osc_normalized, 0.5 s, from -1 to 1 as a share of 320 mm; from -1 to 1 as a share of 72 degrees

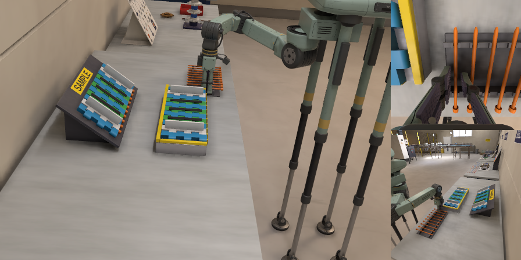R 603 53 30, 0 0 -100, -2 -100 0, 19. Base. Camera 717 1834 769, -4 -88 -47, -100 1 7

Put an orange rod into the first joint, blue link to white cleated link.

[-0.001, 0.001, -0.001, 0.000, 0.000, 0.000, 1.00, 0.000, 0.000, 0.000]
